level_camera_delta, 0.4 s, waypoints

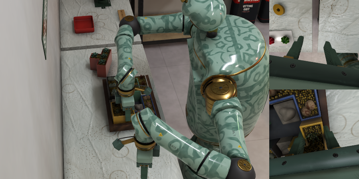R -30 1131 1134, 0 100 0, 16 0 -99, 44. L 34 1018 773, 0 100 0, 6 0 100, 51. Base. Camera 1191, 0 66 75, 100 0 0

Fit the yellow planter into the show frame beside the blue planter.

R500508501500500501486 L500500500 B500500499
